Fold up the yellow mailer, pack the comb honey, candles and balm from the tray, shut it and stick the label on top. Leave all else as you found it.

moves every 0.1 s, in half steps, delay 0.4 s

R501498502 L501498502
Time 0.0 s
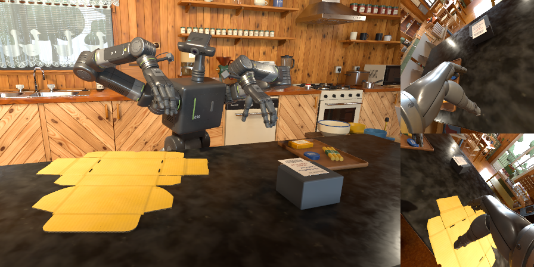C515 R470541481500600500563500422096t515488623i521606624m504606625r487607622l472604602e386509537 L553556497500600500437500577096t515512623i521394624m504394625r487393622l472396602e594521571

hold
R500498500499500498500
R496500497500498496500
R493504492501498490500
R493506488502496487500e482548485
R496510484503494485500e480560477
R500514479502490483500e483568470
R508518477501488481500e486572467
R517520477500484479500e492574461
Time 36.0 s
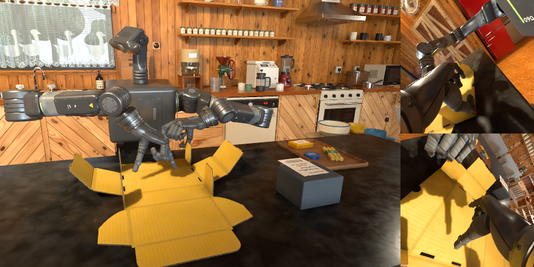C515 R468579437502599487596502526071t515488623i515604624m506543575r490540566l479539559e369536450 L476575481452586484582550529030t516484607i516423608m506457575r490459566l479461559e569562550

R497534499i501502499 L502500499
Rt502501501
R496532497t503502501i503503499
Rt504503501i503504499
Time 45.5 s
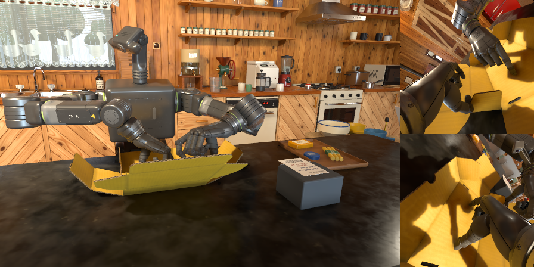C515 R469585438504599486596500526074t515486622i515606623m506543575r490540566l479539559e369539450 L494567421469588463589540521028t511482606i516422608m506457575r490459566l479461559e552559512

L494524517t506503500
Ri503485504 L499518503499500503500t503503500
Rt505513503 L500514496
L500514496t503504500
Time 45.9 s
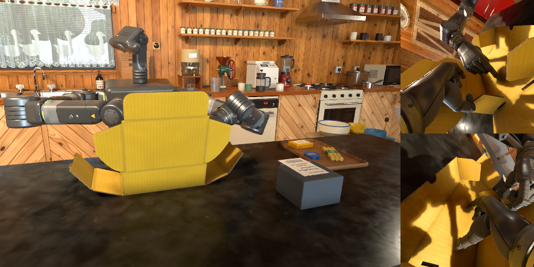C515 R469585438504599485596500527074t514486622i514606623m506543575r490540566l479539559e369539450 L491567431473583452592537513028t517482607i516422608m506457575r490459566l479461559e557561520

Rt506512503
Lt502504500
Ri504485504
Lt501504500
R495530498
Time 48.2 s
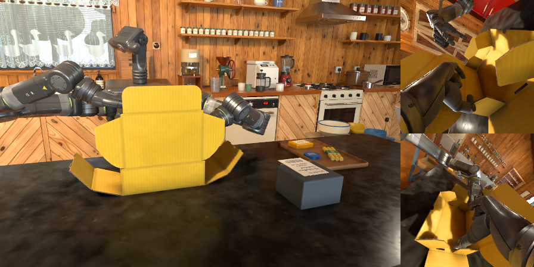C515 R451551442531595504594469512072t515488623i515606623m506543575r490540566l479539559e345537459 L490568434474582450592537513030t516484607i516422608m506457575r490459566l479461559e559562523

hold
Rt512505502i501505498m500500504r500500501
Rt544534498i504517492m498508528r500499513l500499504
Rt558565482i508530481m497549550r497523546l497505526
Rt540586462i509527480m498593531r493573548l488535544
Rt495583453m499592499r493602512l485574527
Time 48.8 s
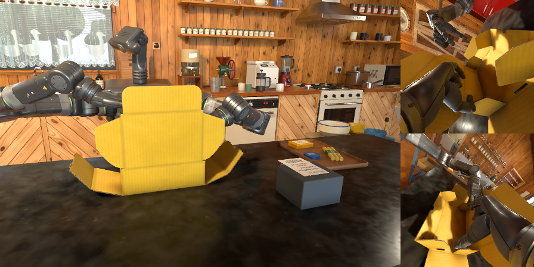C515 R451551442531595504594469512072t515488623i515606623m506543575r490540566l479539559e344537459 L490568434474582450592537513030t515484607i516422608m506457575r490459566l479461559e559562523

Rt481551470i503506494m502555480r496573488l484572501
Rt482522487i502505495r500529484l490541485 Lt502503500
Rt492506496i501504496m501509491r500509492
R500502500t495503499r500506494l498507493
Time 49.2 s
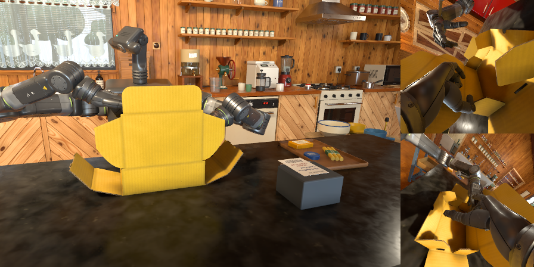C515 R451551442531595504594469512048t579551605i523634606m503594627r486566615l478546589e345537459 L490568434474582450592537513030t515484607i516422608m506457575r490459566l479461559e559562523

R495516507492496493500e480512509
R489534513482490485500r500502498l499504496e464528518
R483548519478488480500 Lt503502499
R483550519477486479500t501500500
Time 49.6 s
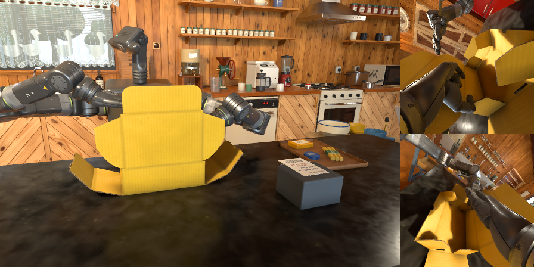C515 R451551442531595504594469512030t558603575i527643597m504651604r483642601l462618590e345537459 L490568434474582450592537513030t515484607i516422608m506457575r490459566l479461559e559562523

R484556520477486479500
R485558518477486479500t499500500
R485566515480488481500t497501500 Lt502503500
R490570510484490484500
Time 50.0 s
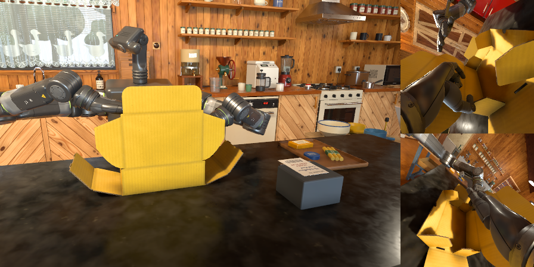C515 R449556444538592497591463520030t556604575i527644597m504653602r482645597l460623585e339541461 L491568434474582450592537513030t516484607i516422608m506457575r490459566l479461559e559562523

R496570505490494490500t499501500e485536518 Lt502504500
R501564497e493524508
R505548488504498503500
R508532477512498505500 Lt501503500
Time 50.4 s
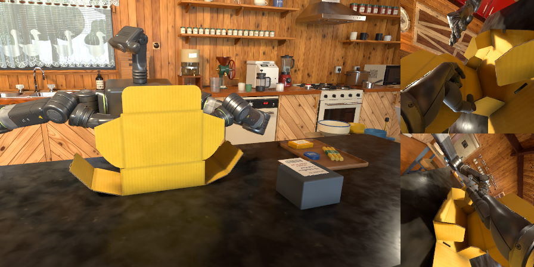C515 R447567447551585487583455534030t556603575i527644597m504653602r482645597l460623585e332551467 L490568434474582450592537513029t516483607i516422608m506457575r490459566l479461559e559562523

R511512471522500506500t500500499
R510508469530500508500t499500500
R510510469535500513500t499500500
R512514468536500512500t498501500
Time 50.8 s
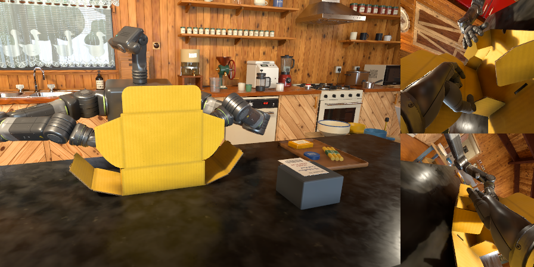C515 R446579447555582486580453538030t556604575i527644597m504653602r482645597l460623585e330557469 L490568434474582450592537513030t516484607i516422608m506457575r490459566l479461559e559562523

R510518469536500512500
R509524472538500511500 Lt501502499
R506530478536500512500t502499500
R507536487534500511500t501499500e531508485
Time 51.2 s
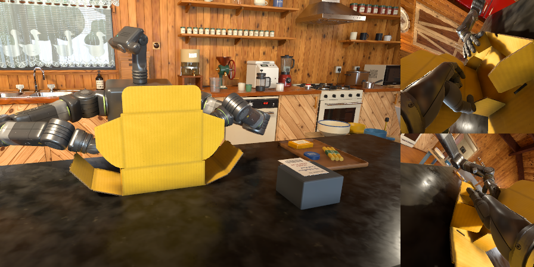C515 R448581442551586500582451530030t556604574i527644597m504653602r482645597l460623585e336559465 L490568434474582450592537513030t516485607i516422608m506457575r490459566l479461559e559562523

R503530494523500508500t501499500
R501522502512500505500t500499501
Rt501499501l500501499
R500520500
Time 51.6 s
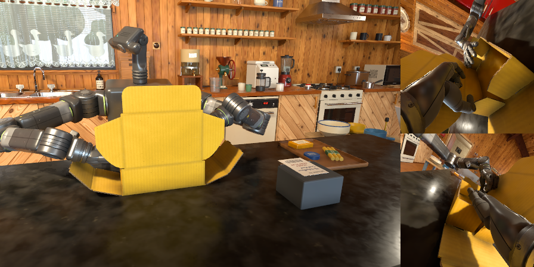C515 R449585437545587522586452518029t555604574i527644597m504653602r482645597l460623585e343561460 L490568434474582450592537513030t516484607i516422608m506457575r490459566l479461559e559562523

R500520500t502499500
Rl500499501 L504500495504500503500
Rt501500500 L508472502510500506500
L519446513518500508500
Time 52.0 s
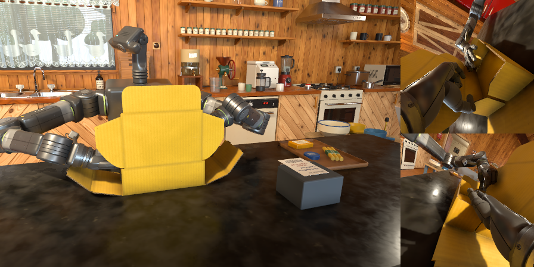C515 R449586437542586529587453513030t554604574i527644597m504653602r482645597l460624585e346560459 L490568434474582450592537513029t516484607i516422608m506457575r490459566l479461559e559562523

Rl500500499 L535432529522500511500t500501500
Rt501500500 L545438539524500510500t499499500e515464515
Rl500499500 L547454538523500508500e515468519
Rl500499501 L534466527516502505500
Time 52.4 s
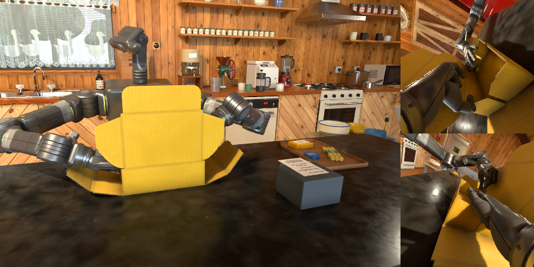C515 R450586436542586528587453514030t556603574i527644597m504653602r482645597l460623585e346560459 L491567434473584452592537514030t517485607i516422608m506457575r490459566l479461559e559561522

Rl499500500 L517484514
Rt499500500 L503494505503500501500
hold
hold
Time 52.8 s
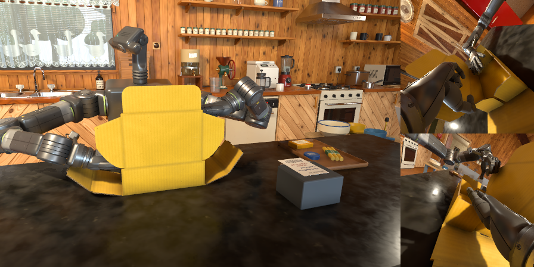C515 R450586436542587528587453514030t557604574i527644597m504653602r482645597l460622585e345560459 L499555442468588466589541521030t516484607i516422608m506457575r490459566l479461559e561554525

Rt499500501l501500500
hold
hold
hold
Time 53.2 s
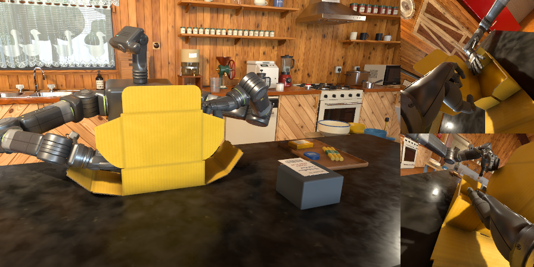C515 R450586436542586528587453514030t556604574i527644597m504653602r482645597l459623584e345560459 L501554443467589469589541521030t516484607i516422608m506457575r490459566l479461559e562554525

hold
Rt501500500 Li500499501
Lt501503507i500494509m499499509
Lt502512514i502484516m498489531
